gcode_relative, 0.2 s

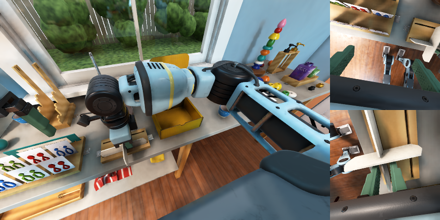R 448 28 64, 0 -1 -100, 100 0 0, 20. L 442 228 215, 0 0 -100, 0 -100 0, 110. Base. Head -20 46. Camera 222 -28 423, 66 -24 -72, -34 -94 0

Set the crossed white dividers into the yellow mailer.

T1 G91 G1 X0.1 Y-0.1 Z-8.2 A0.0 B0.0 C0.2 S0.0
